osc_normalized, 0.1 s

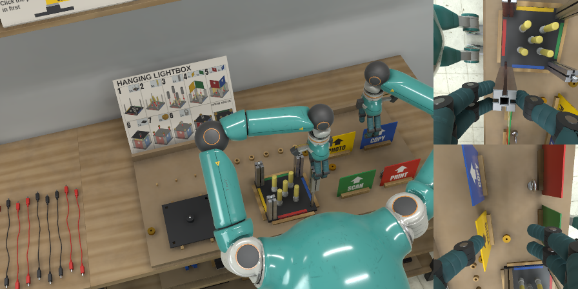R 459 -278 219, 0 0 -100, -100 3 0, 50, tips 0 -34 146, 12 33 147, -12 33 147. L 329 -58 237, -1 -1 -100, 100 1 -1, 21, tips 0 18 145, 12 -20 146, -12 -20 147. Base. Camera -558 350 1549, 63 -8 -77, -22 -97 -8

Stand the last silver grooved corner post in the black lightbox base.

[0.000, 0.000, 0.000, 0.000, 0.000, 0.000, 0.20, 0.000, 0.000, 0.000, 0.000, 0.000, 0.000, 0.000, 0.000, 0.000, 0.000, -0.001, -0.066, 0.000, 0.000, 0.000, 0.90, 0.000, 0.000, 0.000, 0.000, 0.000, 0.000, 0.000, 0.000, 0.000, 0.000, 0.000, 0.000]
